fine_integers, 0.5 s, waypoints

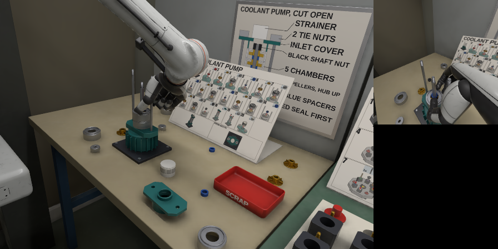R 533 -81 144, -29 51 -81, 87 49 -1, 16, tips 24 40 155, 24 92 157, 9 62 104, -14 55 91, -30 54 81. Base. Camera 46 -711 457, 68 61 -41, 69 -72 7
53334,-8103,14368,-13084,-22174,-4114,1564,2435,3974,15462,2449,9152,15696,910,6186,10424,-1371,5546,9130,-3035,5448,8145,0,0,0

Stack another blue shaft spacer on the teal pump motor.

53361,-8179,23382,-13091,-22181,-4090,1418,2435,4074,15462,2448,9131,15684,922,6165,10525,-1369,5687,9410,-3019,5541,8433,3,13,0
